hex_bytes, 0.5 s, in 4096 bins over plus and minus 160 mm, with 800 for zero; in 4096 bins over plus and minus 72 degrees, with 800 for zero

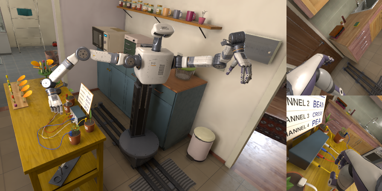R -509 787 999, 6 100 -1, 61 -5 -79, 13, tips 17 28 107, 17 69 108, 6 43 74, -10 40 65, -22 39 59. L 576 323 897, 0 100 0, -33 0 95, 96, tips 15 12 123, 21 -106 124, 4 -106 125, -13 -107 122, -28 -104 102. Base. Camera 857, 6 49 87, 99 -12 0

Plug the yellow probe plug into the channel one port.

65680F7308387FF7E9DEB800800800800800800800800800800800800800800800800800800800800800000800800800800800800800800800800800800800800800800800800
